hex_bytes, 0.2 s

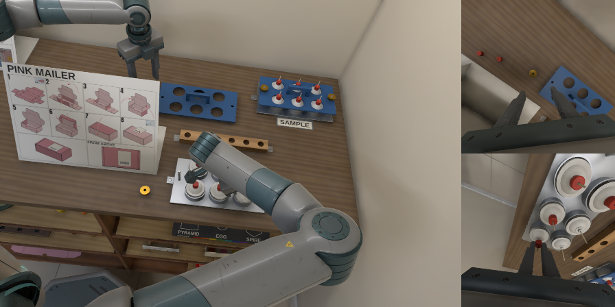R 149 867 445, 49 87 10, -20 0 98, 16. L -185 818 794, 0 100 0, 75 0 66, 67. Base. Camera 950, 10 84 54, 99 -12 0

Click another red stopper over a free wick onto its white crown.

838803864800800800FFB8008008008008008007A7800800800
